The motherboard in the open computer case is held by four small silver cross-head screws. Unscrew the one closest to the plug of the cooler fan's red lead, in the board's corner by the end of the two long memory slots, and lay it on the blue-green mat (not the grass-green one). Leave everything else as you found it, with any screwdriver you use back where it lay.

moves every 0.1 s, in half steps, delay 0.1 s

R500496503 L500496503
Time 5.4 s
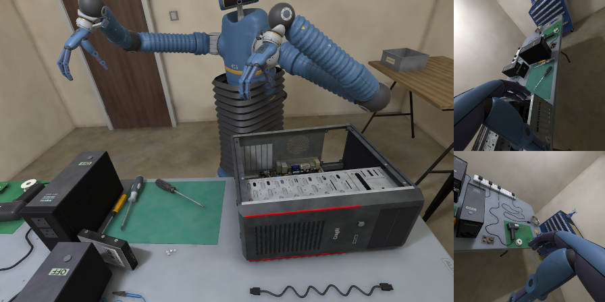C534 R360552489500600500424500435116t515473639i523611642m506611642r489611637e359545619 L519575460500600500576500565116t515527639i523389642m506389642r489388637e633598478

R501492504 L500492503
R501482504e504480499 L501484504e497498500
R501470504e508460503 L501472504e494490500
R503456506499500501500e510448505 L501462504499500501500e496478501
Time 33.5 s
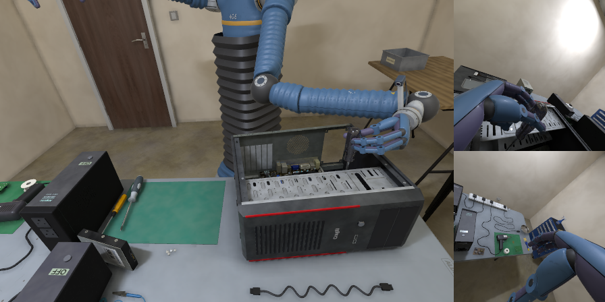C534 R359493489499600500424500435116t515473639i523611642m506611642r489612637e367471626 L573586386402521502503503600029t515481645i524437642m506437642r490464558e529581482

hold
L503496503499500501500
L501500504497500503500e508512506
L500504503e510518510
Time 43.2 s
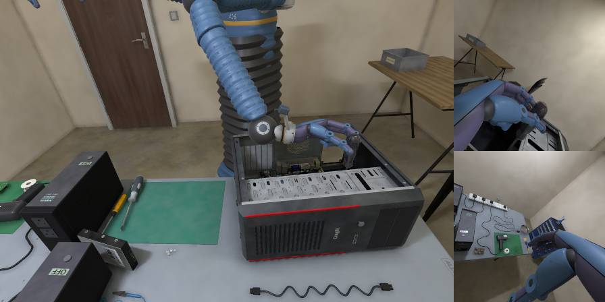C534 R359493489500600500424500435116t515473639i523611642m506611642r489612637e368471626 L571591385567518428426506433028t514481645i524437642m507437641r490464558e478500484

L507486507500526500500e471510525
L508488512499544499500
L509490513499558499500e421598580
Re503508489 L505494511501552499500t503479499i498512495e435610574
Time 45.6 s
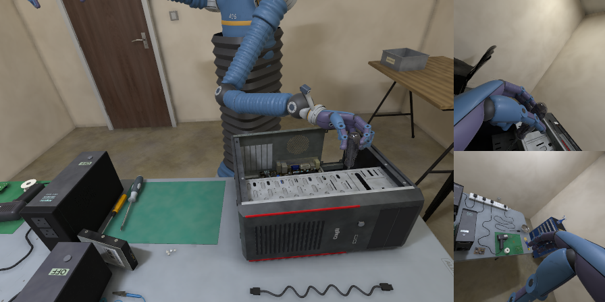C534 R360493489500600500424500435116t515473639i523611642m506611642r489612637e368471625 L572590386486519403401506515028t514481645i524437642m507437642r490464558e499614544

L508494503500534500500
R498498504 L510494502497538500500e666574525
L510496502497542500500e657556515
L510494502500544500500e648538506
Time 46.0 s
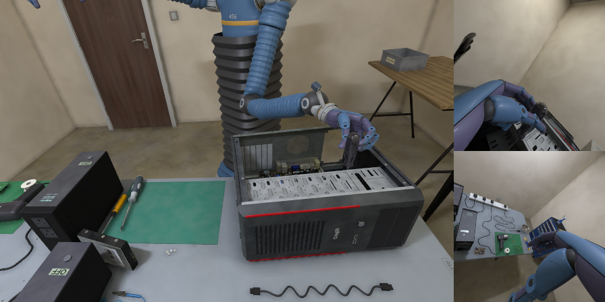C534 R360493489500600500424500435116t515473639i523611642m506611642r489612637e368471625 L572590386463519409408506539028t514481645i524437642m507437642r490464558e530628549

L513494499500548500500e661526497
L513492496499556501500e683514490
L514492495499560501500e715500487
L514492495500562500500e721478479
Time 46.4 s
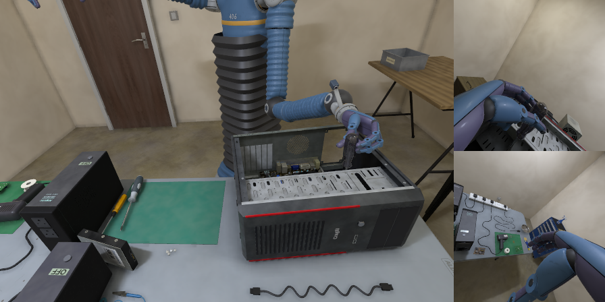C534 R359493489500600500424500435116t515473639i523611642m506611642r489612637e368471625 L572590386432519429429506570028t514481645i524437642m507437642r490464558e568632548

L514494492500564500500e661464455
L513492491499568501500e604454427
L509490489499576501500e589440405
L509488489497570500500e579436403
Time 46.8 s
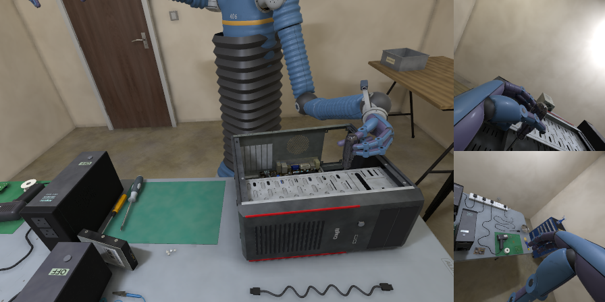C534 R360493490500600500424500435116t515473639i523611642m506611642r489612637e367472625 L572591386407519469470505595028t515481645i524437642m507437642r490464558e596623536

L510486490497552500500
L509488495499530501500
hold
L503492503500502500500
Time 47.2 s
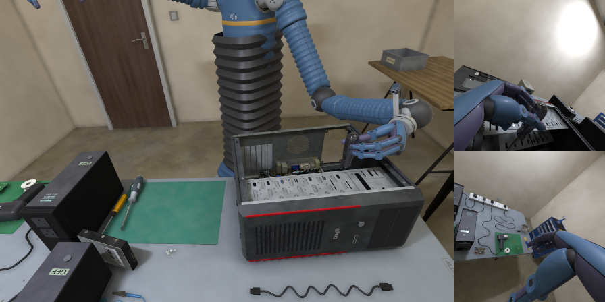C534 R360493489500600500424500435116t515473639i523611642m506611642r489612637e367472626 L573590386402518501502506600028t515481645i524437642m507437642r490464558e603615525

L500492503
hold
hold
L501496501
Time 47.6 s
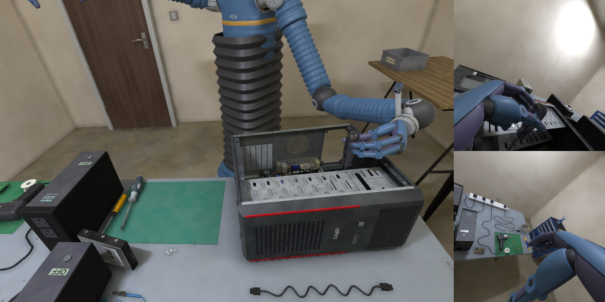C534 R359493490500600500424500435116t515473639i523611642m506611642r489612637e367472626 L573590386402519502503506600028t515481645i524437642m507437642r490464558e603615525

L503496500
hold
hold
hold
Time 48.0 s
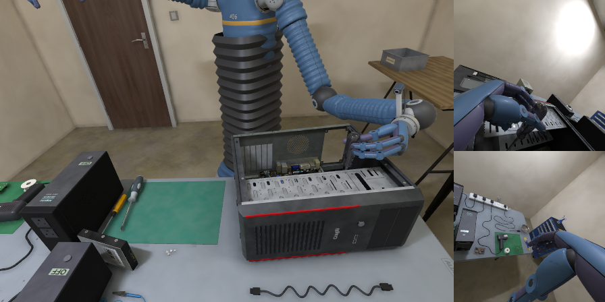C534 R359493489500600500424500435116t515473639i523611642m506611642r489612637e367472626 L573590385402519501503506600028t515481645i524437642m507437642r490464558e604615524

L505494509
L509492513
L508494512
hold
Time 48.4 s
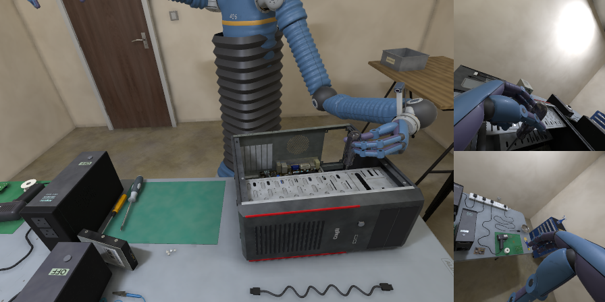C534 R359493489500600500424500435116t515473639i523611642m506611642r489612637e367472626 L574590387402519501502506600028t515481645i524437642m507437642r490464558e604615525

hold
Lt504475499
hold
hold
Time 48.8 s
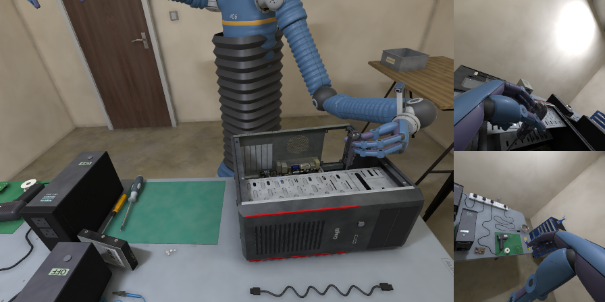C534 R359493489500600500424500435116t515473639i523611642m506611642r489612637e367472626 L574590387402519501503506600028t516481646i524437642m507438641r490464558e604615526

hold
hold
L500494506t501475499
hold
hold
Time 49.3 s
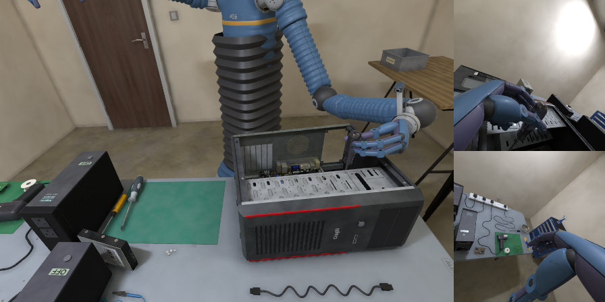C534 R359493489500600500424500435116t515473639i523611642m506611642r489612637e367472626 L574590387402519501503506600028t516481646i524437642m507438641r490464558e604615526

hold
L500494500
L501494499
L502494496
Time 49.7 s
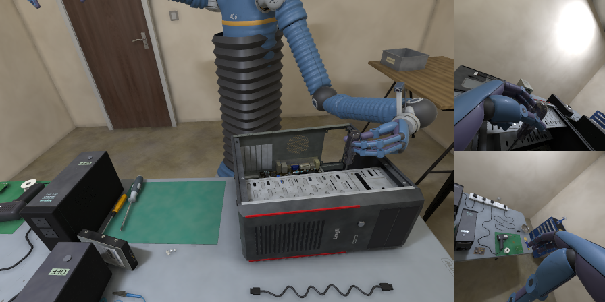C534 R359493489500600500424500435116t515473639i523611642m506611642r489612637e367472626 L574590387402519501503506600028t516481646i524437642m507438641r490464558e604615525

L500496494
L499496496
L499496499
L500494500t500476499m499514494
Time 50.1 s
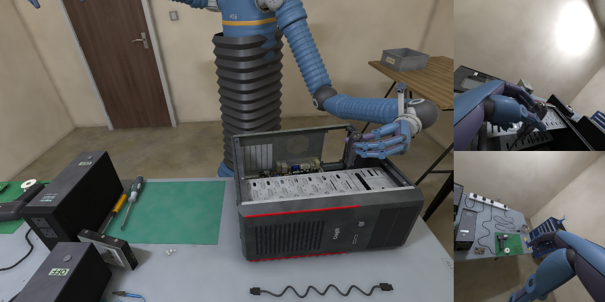C534 R359493489500600500424500435116t515473639i523611642m506611642r489612637e367472626 L574590385402519501503506600028t516481646i524437642m507438641r490464558e604615524

hold
hold
hold
L500496506
L498498507
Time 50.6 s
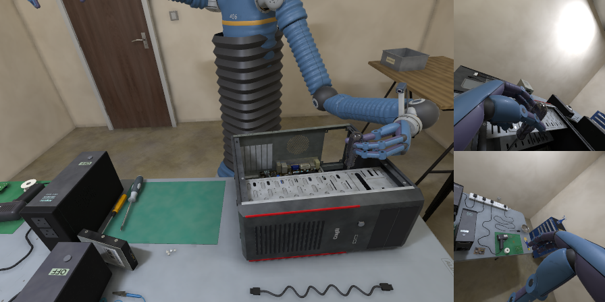C534 R359493489500600500424500435116t515473639i523611642m506611642r489612637e367472626 L574590385402519501503506600028t514481645i524437642m506437642r490464558e604615524

L498500507
hold
L501498504
L500500503
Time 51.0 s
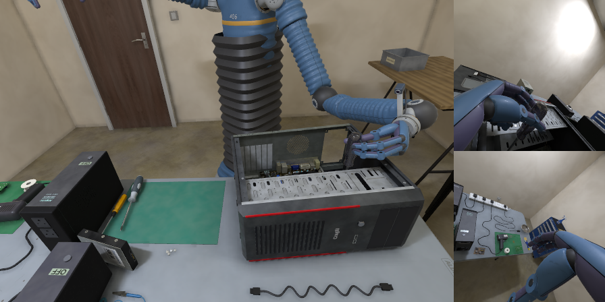C534 R359493489500600500424500435116t515473639i523611642m506611642r489612637e367472626 L574590386402519501502506600028t514481645i524437642m506437642r490464558e604615525

L500504503
L500506503
hold
hold
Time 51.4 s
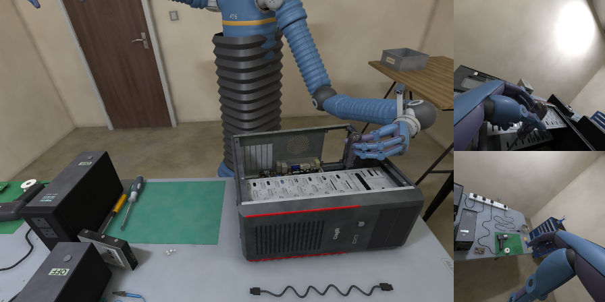C534 R359493490500600500424500435116t515473639i523611642m506611642r489612637e367472625 L574591386402518501502506600028t515481645i524437642m506437642r490464558e604615525

L497504506501488499500
L495504510503472497500
L494506514503452497500
L491506517503438497500e435558586
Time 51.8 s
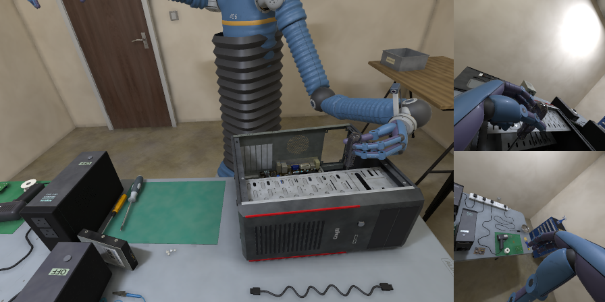C534 R360493489500600500424500435116t515473639i523611642m506611642r489612637e367472625 L574591386403519488489506599028t516481645i524437642m507437642r490464558e600620533

L488506517501432499500
L488506514501434499500t499477499m499513494e393548567
L488504511501436499500
L490504510503438500500
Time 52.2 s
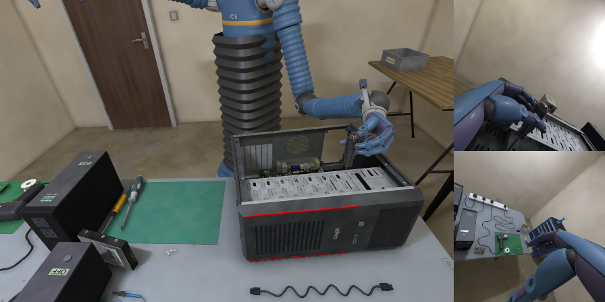C534 R359493490500600500424500435116t515473639i523611642m506611642r489612637e368472625 L573591386419521445445506583028t516481645i524437642m506437642r490464558e578631547

L488504508501436501500e269506511
L486506508501436501500e275486506
L486504508503438500500e286466500
L487504507503444500500e302448491
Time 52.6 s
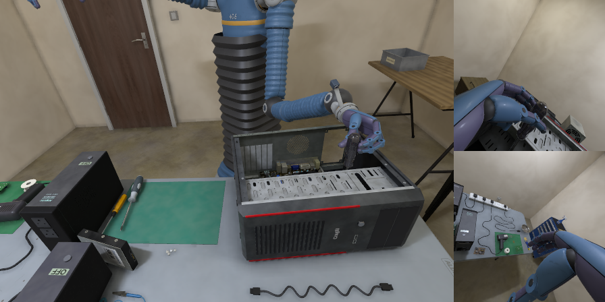C534 R359493489500600500424500435116t515473639i523611642m506611642r489612637e368472625 L573591386452521415414505550028t516481645i524437642m506437642r490464558e534629548

R503494503 L489504505501448501500e308430483
L490504504500452500500t499478499i497513495e320414475
L490504501501464499500e358420474
L493504501503476500500e399432477
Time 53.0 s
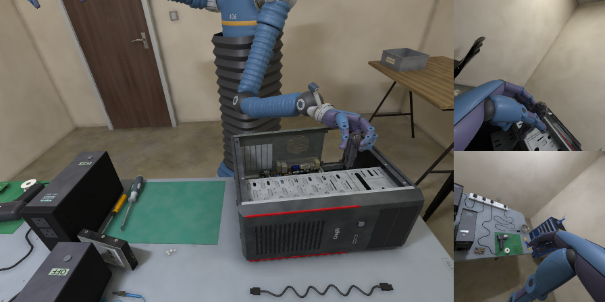C534 R359493489500600500424500435116t515473639i523611642m506611642r489612637e368471625 L572591386484521403402505518029t516481645i524437642m506437642r490464558e500615544

L499504501501480501500e419438478
L499506501501482501500t499479499i498512495
L497504500501482501500t499480500e419426472
R500498503 L496504501501482501500i498512496m500512495
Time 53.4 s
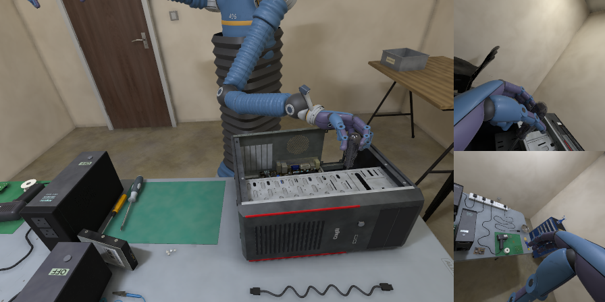C534 R359493490500600500424500435116t515473639i523611642m506611642r489612637e368471625 L572591386497521402400505504029t515481645i523437642m506437642r490464558e485603540

L499504501500482500500t499481500
L499504501500482500500
L503502500503482500500t498479499m499513494
L510498502501484499500
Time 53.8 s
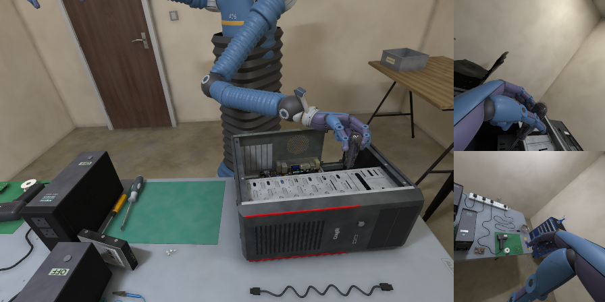C534 R359493490500600500424500435116t515473639i523611642m506611642r489612637e368471625 L573591386510520403401505491029t515481645i523437642m507437642r490464558e468579530

L507500502500488500500
R504496502 L490504501501492501500e454314417
L487504501503492503500t498481500m500512494e471324420
L490504501501492501500t498482500m500512495e491352429
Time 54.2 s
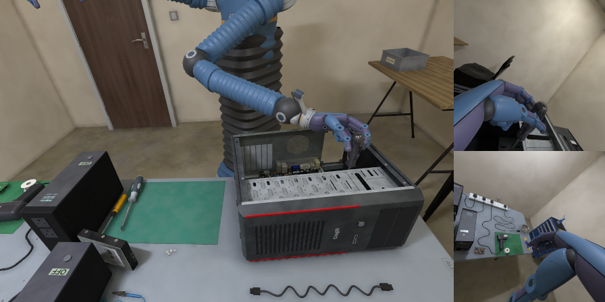C534 R359493490500600500424500435116t515473639i523611642m506611642r489612637e368471625 L573591385517520404402505483029t515481645i523437642m506437642r490464558e459547515

L497504503503490500500t498483500i499512496m500512495e505378438
R501496501 L497504503503490500500
L499504501501490501500
L500504500501490501500
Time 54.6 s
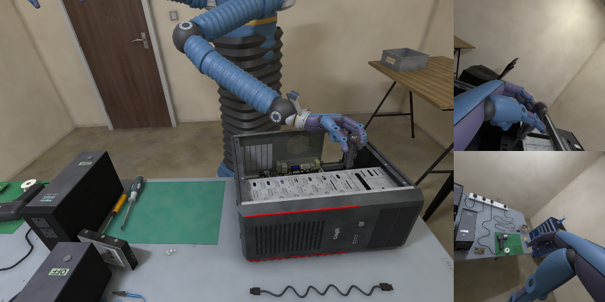C534 R359493490500600500424500435116t515473639i523611642m506611642r489612637e368471625 L572591386524521405403506477029t515481645i524437642m507437642r490464558e459527506

L499504501501488501500
L500504503501488501500e516452471
L499504501501490501500
L501504501501490501500
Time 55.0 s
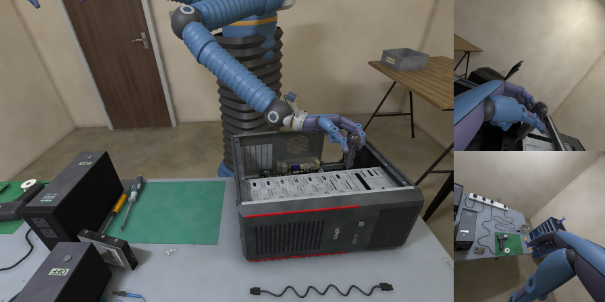C534 R359493490500600500424500435116t515473639i523611642m506611642r489612637e368471625 L572591386531521407405505469029t515481645i524437642m507437642r490464558e462517501

L500502500500478500500e530452461
L494502497500456500500t498484500i498511496m499511495e557426435
L493504496501444501500
L493502496503450503500
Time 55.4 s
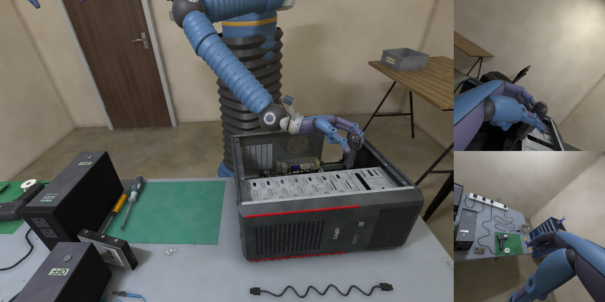C534 R359493490500600500424500435116t515473639i523611642m506611642r489612637e368471625 L572591385551520416414505449029t515481645i524437642m507437642r490464558e471503490

L499504499501466501500t498483500
hold
L500504503
hold
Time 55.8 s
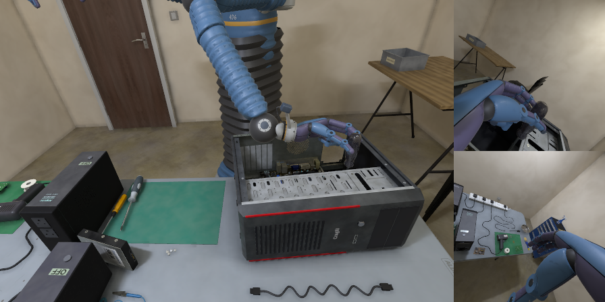C534 R360493489500600500424500435116t515473639i523611642m506611642r489612637e368471625 L572591385567521428426505433029t515481645i524437642m507437642r490464558e477500485

hold
L503496503
L503490503
L504488504500510500500
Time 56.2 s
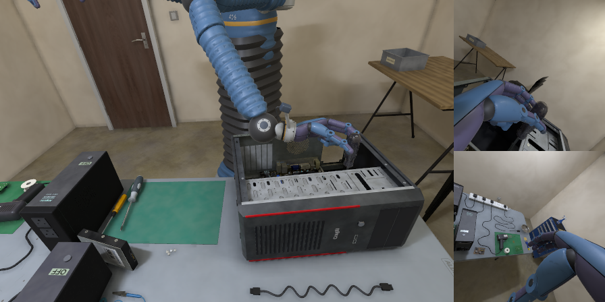C534 R359493489500600500424500435116t515473639i523611642m506611642r489612637e368471625 L572590385566521428426505433029t514481645i524437642m507437642r490464558e477499485

L505488509500524500500e468514527
L507488510499544499500t502482500m499512494e442544552
L510490510497558500500t503481500e428586570
Re502508490 L508496512500552500500e439600566
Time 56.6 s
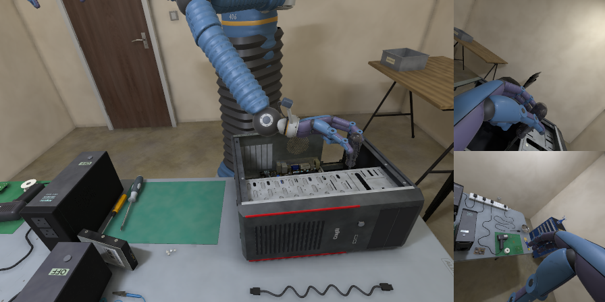C534 R360493489500600500424500435116t515473639i523611642m506611642r489612637e368471626 L572589385548521415412505452029t513482645i524437642m506437642r490464558e466507495

L505500511503530500500i498511496e468574541
L503490503500514500500t502480501e488534519
L506504503500508500500e497530508
L504496502499508499500t502479500i498512496m500513495e495526510
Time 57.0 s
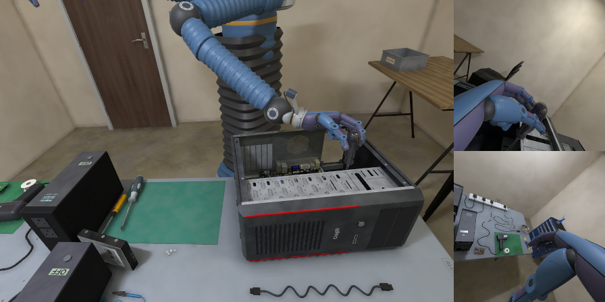C534 R359493490500600500424500435116t515473639i523611642m506611642r489612637e368471625 L572589386529522407404505471029t514481645i524437642m506437641r490464558e461519502

L501496504500508500500t502473498i498514494m500515493e495528510
L500494506500508500500t503467497i498517493m499517492e494532514
L501494507500508500500e495538515
L504492504497508500500t503469498i497516494m499517492e498544516
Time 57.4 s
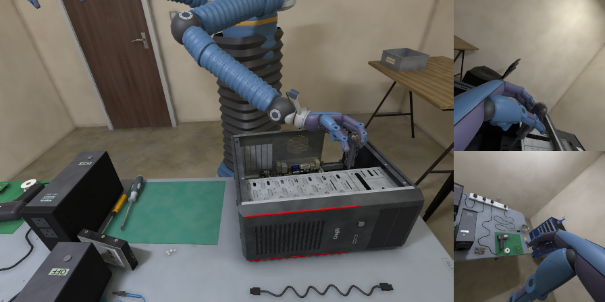C534 R359493489500600501424500435116t515473639i523611642m506611642r489612637e368471625 L572590385524522405403505477028t513481645i524438642m506437641r490464558e459527507

L507496502497508500500t503472498i497515494m500516492e496570528
L507496502500508500500
L503496506500508500500t503474499i498514495m500515493
L513492507499506499500t503475500e510604546
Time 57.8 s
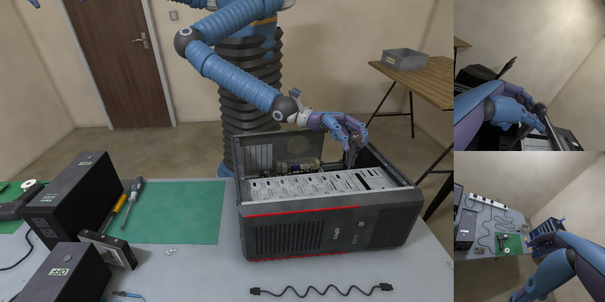C534 R359493489500600500424500435116t515473639i523611642m506611642r489612637e368471625 L572589385518522404402505483028t514481645i523437642m507437641r490464558e458545515

L525488506t503476500i499513495m499514494e530632552
L520490506499506499500t502478500m499513494e545646557
L498496504499510499500t502476499i498514495m499514494e553640565
L486500505499512501500t502474499m499515493e552612558
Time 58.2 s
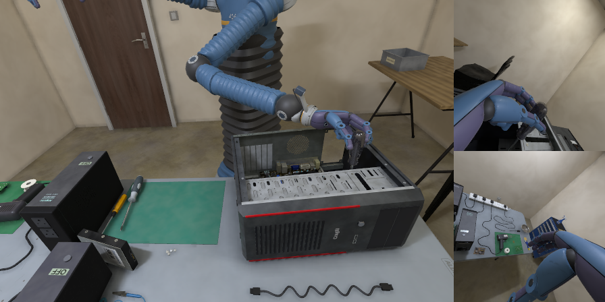C534 R359493489500600500424500435116t515473639i523611642m506611642r489612637e368471625 L575589386514521403401506487028t514481646i524437642m506437641r490464558e467578529

L491498505499510501500t503473498i498515494e543578540
L501494504500510500500m500515493e538556522
L501496504500510500500e538552520
L503496503500514500500e557568526
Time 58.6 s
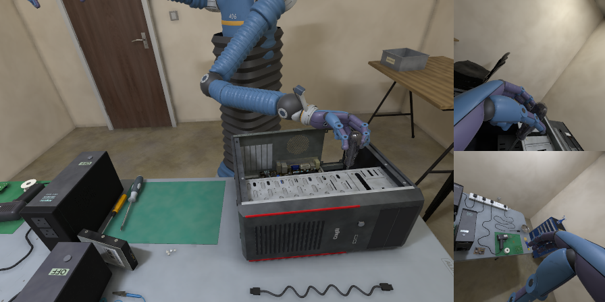C534 R359493489500600500424500435116t515473639i523611642m506611642r489612637e368471625 L572589386507522403400505494028t514481645i524437642m506438641r490464558e477594536

L506496503500522500500t502476500i498513495m499514494e589594534
L508496503499528499500t502478500m499513494
L507496504497530500500t502480500i498512495m499512494
L507494504499530501500i498512496
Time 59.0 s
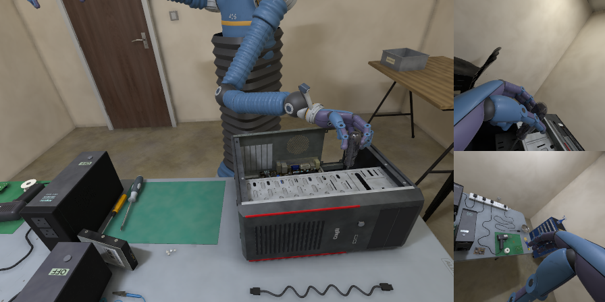C534 R359493489500600500424500435116t515473639i523611642m506611642r489612637e368471625 L572590386491522403401505510029t514481645i524437642m506438641r490464558e500614544

L507494502500534500500t502479500e648578529
L508496500500542500500t502478500e669570522
L511496500500550500500e686560517
L514494500499556499500t502477499i498513495m500513494e691544510
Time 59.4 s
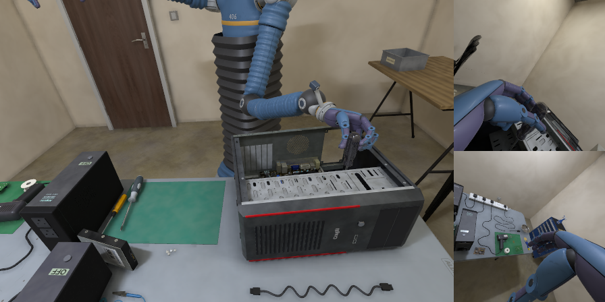C534 R359493489500600500424500435116t515473639i523611642m506611642r489612637e368471625 L572590385466522409407505536029t515481645i523437642m506438641r490464558e533629549

L513494499499560499500t502476499i498514495e688524499
L511494498499562501500t502475499m500514494e681506489
L513492496499562501500t502476500e697490482
L514492495500562500500e696472472
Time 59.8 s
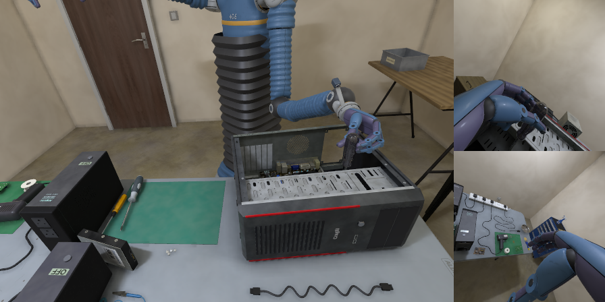C534 R360493489500600500424500435116t515473639i523611642m506611642r489612637e368471625 L572590386431522431430505572028t515481645i523437642m507438641r490464558e572631548

L513494493500564500500t501477499i498513495m499513494e640462451
L510492490500570500500t502476499i498514495m499514494e600450425
L510492488499576501500t502473498i498515494m499515493e591436404
R498498504 L512490489499566501500t502474499m499514493
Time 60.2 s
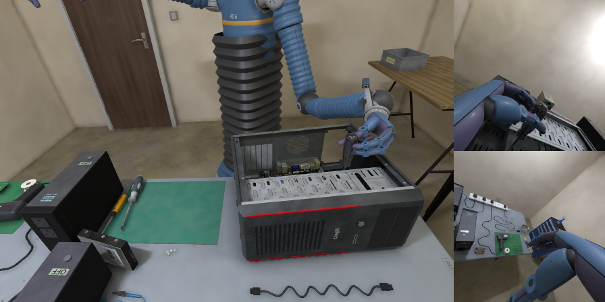C534 R360493489500600500424500435116t515473639i523611642m506611642r489612637e367472625 L572591386406522472473504596028t514481645i523437642m507438641r490464558e598621534

L509488492497548500500i498514494
L506490497499526499500t502476500i498514495m499514494
L503490503500510500500
R500496506 L501492504
